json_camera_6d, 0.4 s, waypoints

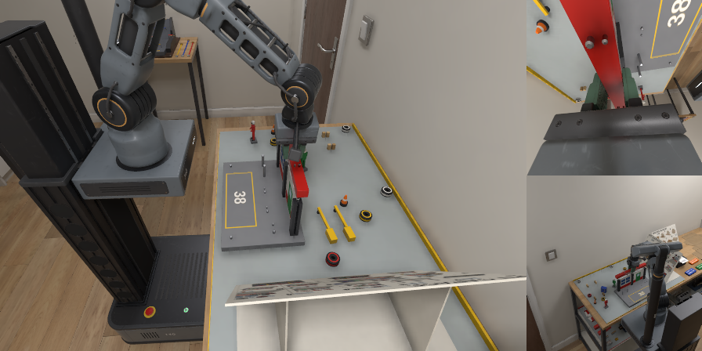R 75 -64 700, -2 61 79, -100 5 -6, 26. Base. Camera 609, 1 -74 -67
{"arm": {"position": [0.075, -0.064, 0.700], "rotation": [0.075, 0.790, -0.609, -0.997, 0.049, -0.059], "gripper": 0.026}, "base": [0.000, 0.000, 0.000]}

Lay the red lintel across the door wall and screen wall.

{"arm": {"position": [0.068, -0.057, 0.697], "rotation": [0.087, 0.787, -0.611, -0.996, 0.056, -0.070], "gripper": 0.000}, "base": [0.000, 0.000, 0.000]}
